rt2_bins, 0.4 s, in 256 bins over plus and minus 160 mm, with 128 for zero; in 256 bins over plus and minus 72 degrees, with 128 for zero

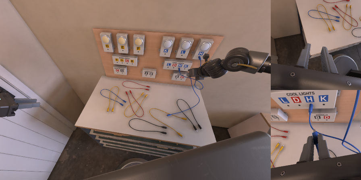R 556 -495 282, 65 -8 -76, -13 -99 0, 11. L 487 389 337, 44 -50 -74, -75 -67 0, 25. Base. Head -13 50. Camera 124 -18 747, 63 -14 -77, -22 -98 0

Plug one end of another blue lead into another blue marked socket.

0 179 105 99 129 128 107 254 128 128 128 128 128 128 196 128 128 128 128 128
